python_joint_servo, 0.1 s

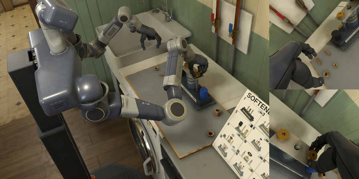R joints 13 71 -59 77 35 -89 44, 614 -45 1023, -1 0 -100, 100 5 -1, 22, tips 14 29 124, 25 65 126, 7 67 125, -10 40 63, -21 39 57. L joints 53 63 -49 105 56 -97 13, 505 253 1065, 0 0 -100, -97 26 0, 60, tips 15 -9 124, 24 -84 125, 7 -85 126, -10 -40 66, -21 -40 59. Torso joints 590. Base. Camera 44 -940 1839, 20 74 -64, 92 -37 -15
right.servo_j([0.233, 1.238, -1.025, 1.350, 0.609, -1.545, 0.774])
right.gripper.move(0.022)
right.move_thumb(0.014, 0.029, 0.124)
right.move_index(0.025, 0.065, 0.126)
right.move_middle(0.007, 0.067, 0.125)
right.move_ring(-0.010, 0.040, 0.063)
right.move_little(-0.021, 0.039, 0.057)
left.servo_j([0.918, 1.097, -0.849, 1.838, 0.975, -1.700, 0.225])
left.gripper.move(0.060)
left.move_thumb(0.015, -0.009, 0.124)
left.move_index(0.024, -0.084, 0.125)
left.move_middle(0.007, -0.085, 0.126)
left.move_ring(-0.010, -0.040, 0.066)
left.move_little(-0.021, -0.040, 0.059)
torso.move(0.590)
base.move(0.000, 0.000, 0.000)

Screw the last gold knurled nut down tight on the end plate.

right.servo_j([0.085, 1.272, -1.026, 1.243, 0.427, -1.770, 1.199])
right.gripper.move(0.007)
right.move_thumb(0.015, 0.039, 0.121)
right.move_index(0.023, 0.059, 0.125)
right.move_middle(0.006, 0.062, 0.123)
right.move_ring(-0.010, 0.040, 0.061)
right.move_little(-0.020, 0.039, 0.055)
left.servo_j([0.917, 1.099, -0.847, 1.838, 0.977, -1.702, 0.227])
left.move_middle(0.007, -0.084, 0.126)
left.move_ring(-0.010, -0.041, 0.065)
left.move_little(-0.022, -0.040, 0.059)
